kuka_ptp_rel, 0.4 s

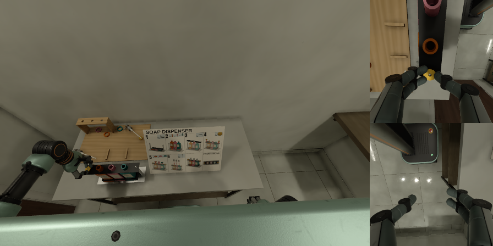R joints -58 31 134 17 -72 22, 128 -303 958, 0 0 -100, 100 0 0, 59, tips 0 -39 145, 12 38 146, -12 38 146. L joints -14 49 97 48 -81 5, 355 472 967, 0 0 -100, -100 1 0, 12, tips 0 14 143, 12 -15 145, -12 -16 146. Torso joints 935. Base. Camera 121 -3 1685, 56 -3 -83, -5 -100 0

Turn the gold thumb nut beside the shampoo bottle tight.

R: PTP_REL {A1 -0.02, A2 -0.07, A3 0.04, A4 -0.06, A5 -0.03, A6 -0.03}
R: GRIP(60.1)
L: PTP_REL {A1 -0.21, A2 0.37, A3 0.01, A4 0.34, A5 0.44, A6 -18.30}
L: GRIP(0.5)
L: SET_middle({middle_x 0.0, middle_y -1.1, middle_z 0.4})
